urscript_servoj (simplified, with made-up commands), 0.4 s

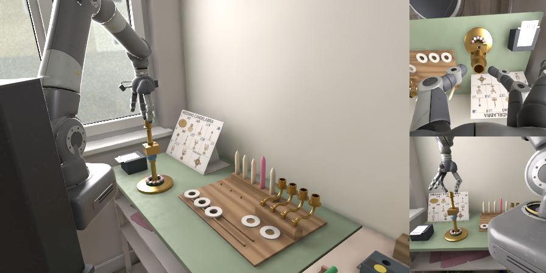R joints 2 24 1 95 -21 72 -59, 616 -10 1105, 0 0 -100, 78 62 0, 45, tips 0 -35 176, 30 124 157, 0 33 178, -30 122 159. Torso joints 811. Base. Camera -496 -482 1405, 93 18 -33, 18 -98 -5
servoj([0.0367, 0.4135, 0.0244, 1.6564, -0.3632, 1.2578, -1.0289])
rq_move(180)
set_thumb([0.000, -0.035, 0.176])
set_index([0.030, 0.124, 0.157])
set_middle([0.000, 0.033, 0.178])
set_ring([-0.030, 0.122, 0.159])
set_torso([0.811])
set_base([0.000, 0.000, 0.0000])

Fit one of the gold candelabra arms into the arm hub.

servoj([0.1311, 0.3428, -0.0371, 1.6831, -0.3569, 1.3191, -1.0489])
rq_move(178)
set_thumb([0.000, -0.036, 0.176])
set_ring([-0.030, 0.125, 0.157])
set_base([0.000, 0.000, -0.0002])
